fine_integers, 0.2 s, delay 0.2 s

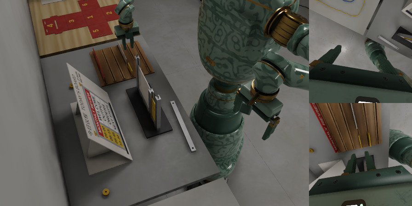R 370 -357 183, 0 1 -100, -98 21 1, 26. L 380 420 440, 0 0 -100, 0 -100 0, 110. Base. Camera 904 705 1155, -35 -54 -77, -84 55 0
37018,-35650,18299,-19724,24421,137,2602,37969,41970,43982,-31377,-23,-78,11000,0,0,0

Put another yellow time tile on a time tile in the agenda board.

36921,-35831,8460,-19703,24429,64,2602,37999,42006,43956,-31374,-22,-70,11000,5,12,-2
